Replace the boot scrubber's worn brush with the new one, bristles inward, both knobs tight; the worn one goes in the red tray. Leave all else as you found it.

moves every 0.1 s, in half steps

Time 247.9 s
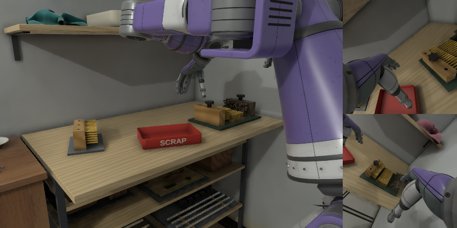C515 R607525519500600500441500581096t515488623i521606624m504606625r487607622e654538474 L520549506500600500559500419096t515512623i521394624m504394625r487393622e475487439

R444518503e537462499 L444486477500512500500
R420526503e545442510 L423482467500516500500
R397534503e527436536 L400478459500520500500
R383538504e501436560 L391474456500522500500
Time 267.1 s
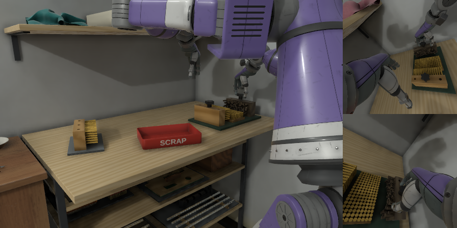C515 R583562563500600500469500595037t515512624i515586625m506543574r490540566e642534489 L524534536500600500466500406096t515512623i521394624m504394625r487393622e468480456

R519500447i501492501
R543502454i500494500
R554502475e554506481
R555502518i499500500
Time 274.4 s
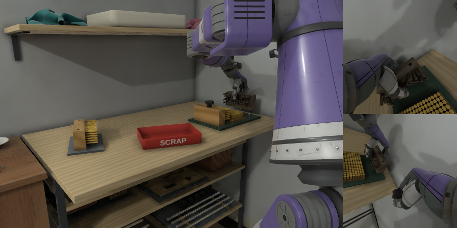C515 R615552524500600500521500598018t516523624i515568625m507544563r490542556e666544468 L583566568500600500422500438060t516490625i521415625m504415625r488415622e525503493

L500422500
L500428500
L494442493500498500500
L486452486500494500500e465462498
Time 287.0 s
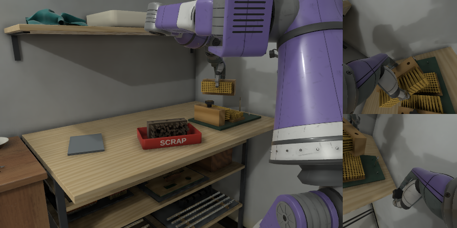C515 R615552524500600500521500598019t516523624i515568625m507545563r490543556e666544468 L557547553500600499454499411072t516495625i521408626m504408625r487408621e492484482

L586510549502542501500
L582512543501540498500
L575512540501536498500
L562510535503530499500
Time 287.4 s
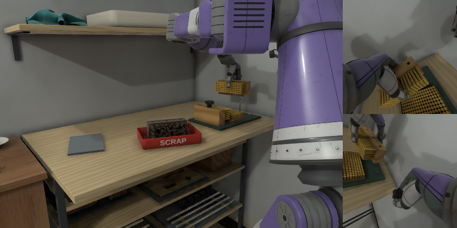C515 R615552524500600500521500598019t516523624i515568625m507545563r490543556e666544468 L575550563500600499430499428072t516495625i521408626m504408625r487408621e510491491

L546506525502524501500
L527502514502514501500
L512500507502506501500
Rt501521495
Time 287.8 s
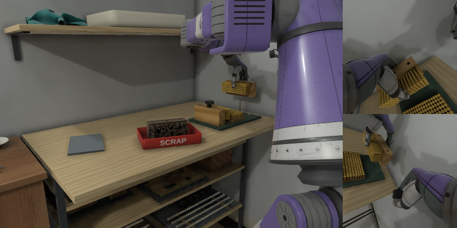C515 R615552524500600500521500598019t516523624i515568625m507545563r490543556e666544468 L582551567500600500422500437072t516495625i521408626m504408625r487408621e520494493

L500498500
hold
hold
L501502498
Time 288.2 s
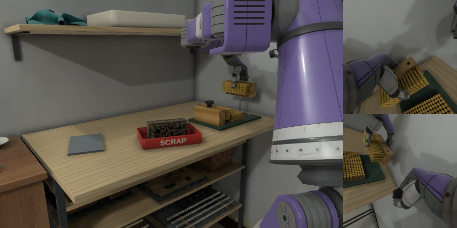C515 R615552524500600500521500598019t515523624i515568625m507545563r490543556e666544468 L582551567500600500422500437072t516495625i521408626m504408625r487408621e520494493

L501504498500502500500
L503508499499504502500
L504508500
L503510497
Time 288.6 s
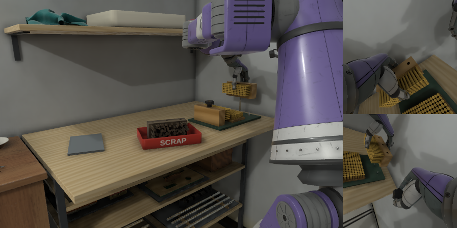C515 R615552524500600500521500598019t515523624i515568625m507545563r490543556e666544468 L582553566499600500421499439072t516495625i521408626m504408625r487408621e521495493

L501510498500502500500
L500510500
L500508500
L500508500
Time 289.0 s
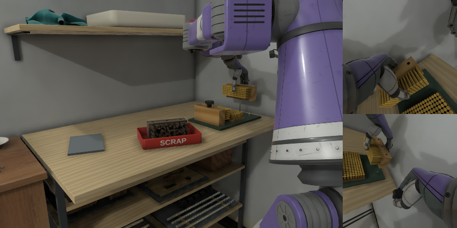C515 R615552524500600500521500598019t515523624i515568625m507545563r490543556e666544468 L582555566499600499420499439072t516495625i521408626m504408625r487408621e521497493

L500510500
L500510500
L500510500e502498501
L500508500
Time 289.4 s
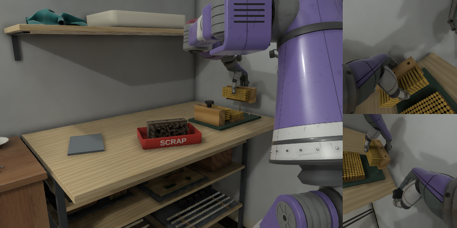C515 R615552524500600500521500598019t515523624i515568625m507545563r490543556e666544468 L582558566499600499420499439072t516495625i521408626m504408625r487408621e522498493

L502506501
hold
hold
hold
L500504500
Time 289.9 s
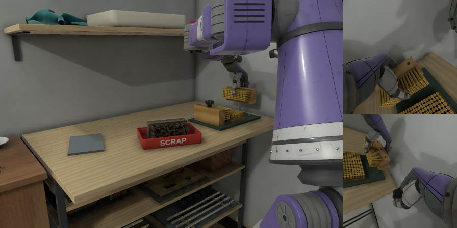C515 R615552524500600500521500598019t515523624i515568625m507545563r490543556e666544468 L582559566499600499420499439072t516495625i521408626m504408625r487408621e522498493

L500512500
L500524500
L500534500
L501542498
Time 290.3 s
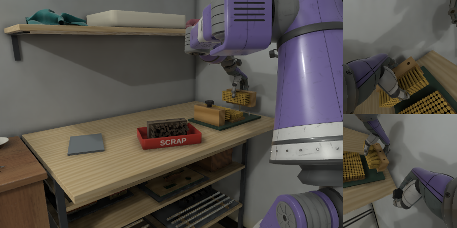C515 R615552524500600500521500598019t515523624i515568625m507545563r490543556e666544468 L582564566499600499420499440072t516495625i521408626m504408625r487408621e523501493

L500544500
L500540500
L500532500
Rt500520494 L500522500
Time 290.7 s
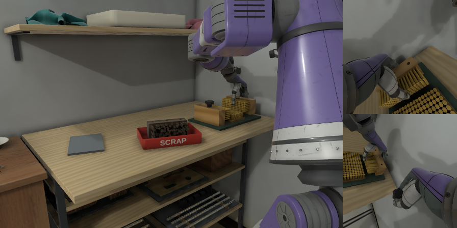C515 R615552524500600500521500598019t515523624i515568625m507545563r490543556e666544468 L582572566499600499420499439072t516495625i521408626m504408625r487408621e526506492

L500514500502500501500
L500510500
hold
L500502500
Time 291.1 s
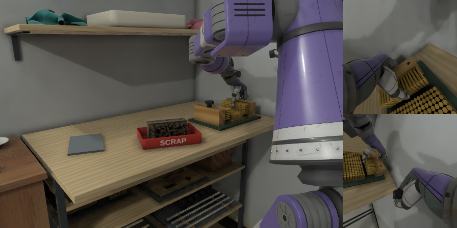C515 R615552524500600500521500598019t513523624i515568625m507545563r490543556e666544468 L582575566499600500420499439072t516495625i521408626m504408625r487409621e527508492

hold
Rt503520495
hold
L500504500t498473497i500514500m500509499r500505500
L500502500t499491500i500505500m500503500r500502500
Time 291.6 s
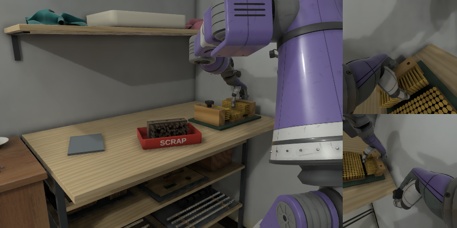C515 R615552524500600500521500598019t514523624i515568625m507545563r490543556e666544468 L582575567499600500421499439073t516496625i521409626m504408625r487409621e527508492

Lt500501500i500499500m500499500r500499500
L500500500i500498500m500498500r500498500
L498496499t500501500i500498500m500498500r500498500
L500488500t500501500i500498500m500497500r500497500
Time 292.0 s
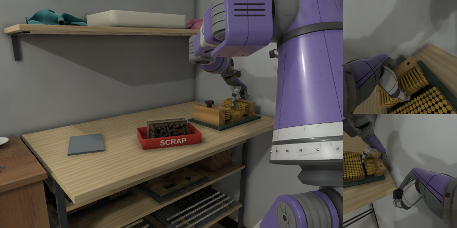C515 R615552524500600500521500598019t514523624i515568625m507545563r490543556e666544468 L582574566499600500420499439077t516498624i521406626m504406625r487407621e527508492

L500478500t500506500i500494500m500495500r500495500
L500460500t500512499i500493500m500490500r500491500
L499446497t500510499i500492499m500493500r501492500e479462505
L492434493i500496499e464452504
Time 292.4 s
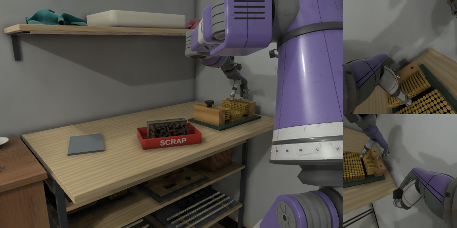C515 R615552524500600500521500598019t514523624i515568625m507545563r490543556e666544468 L582565566498600500420499440096t516509624i521397625m504397625r487398621e524503492

R499500502500498500500 L482434480i500499500
R494500511500494500500 L461448460t499500500
R485498524500486500500 L445462441
R468500546500474500500 L428478423
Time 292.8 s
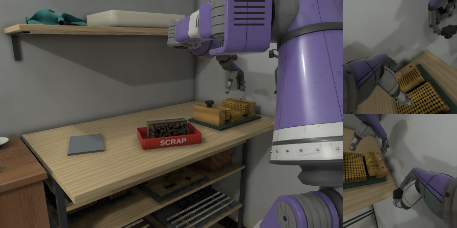C515 R613552527500600500514500599019t514523624i515568625m507545563r490543556e665544469 L573555557498600501420499439096t515509624i521397625m504397625r488397621e508494490

R456500567500464500500e485478535 L418488410498500499500e384474445
R445500586500454500500 L413492406e389478436
R438500599500446500500 L411492406e395484425
R432502603502442501500t503521495i503481495 L412494404e403490417
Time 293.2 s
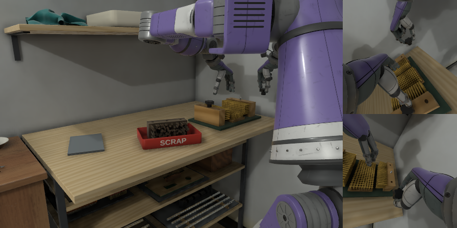C515 R601553546501600499480501598019t514523624i515568625m507545563r490543556e660538479 L555553537499600501421499439096t515509624i521397625m504397625r488397621e485490477

R435504602501444503500 L414494404498500499500e410490409
R440510593501448503500 L413494406e419494402
R446516583502454501500 L413494406e426494394
R455522571504462501500 L410492403
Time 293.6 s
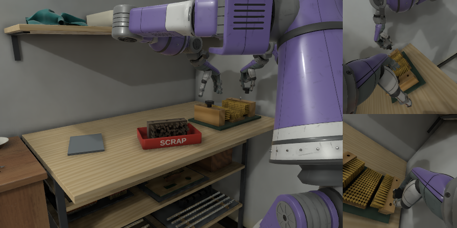C515 R589555564501600499447501585018t515524624i514569626m507545563r490543556e649530489 L538552517499600501421500439096t515509624i521397625m504397625r488397621e467488456

R466526552502472501500 L412494404
R478518537502480501500 L410492403498500499500
R486512520502488501500 L413494406
R494508511502494501500 L409494405
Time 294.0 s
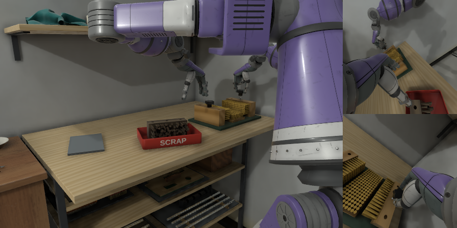C515 R584559571501600500436500577018t515524624i514569626m507545563r490543556e642527494 L519550497500600501421500439096t515509624i521397625m504397625r488397621e458489428

R499502504 L411492406
L420494415
L431494428498502499500
R500500500 L449498447
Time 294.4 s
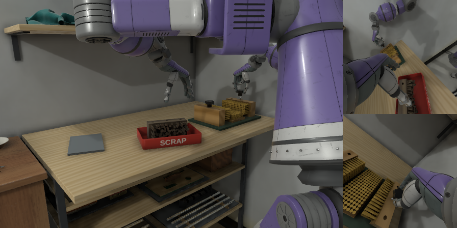C515 R584559571500600500436500577018t515524624i514569626m507545563r490543556e642527494 L504548480500600501421501439096t515509624i521397625m504397625r488397621e458489401

L467498467
L484500486
hold
hold
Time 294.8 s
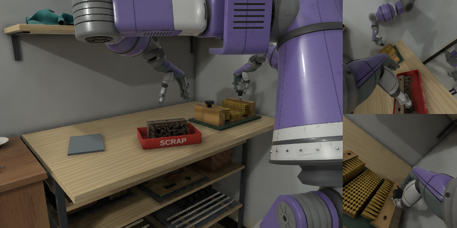C515 R584559571500600500436500577018t515524624i514569626m507545563r490543556e642527494 L501548477500600500420500440096t515509624i521397625m504397625r488397621e460489395

hold
R500502500 L500500500
R502504501
R502510501
R504514500
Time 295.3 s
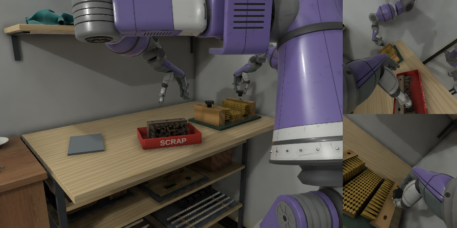C515 R585560571500600500436500577018t515524624i514569626m507545563r490543556e642527493 L501548477500600500420500440096t515509624i521397625m504397625r488397621e460489395

R503516499
R502516501
R500512500
R500508500500502500500
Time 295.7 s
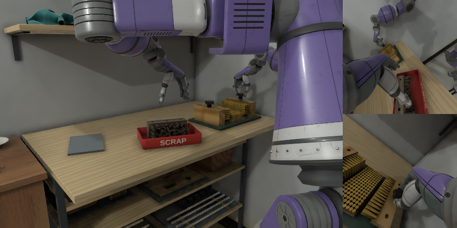C515 R585563571500600500436500577018t515524624i514569626m507545563r490543556e642528493 L501548477500600500420500440096t515509624i521397625m504397625r488397621e460489395

R500502500500514500500
R500502500500532500500
R500502500500556500500t502519495i503479494
R500502500500574500500
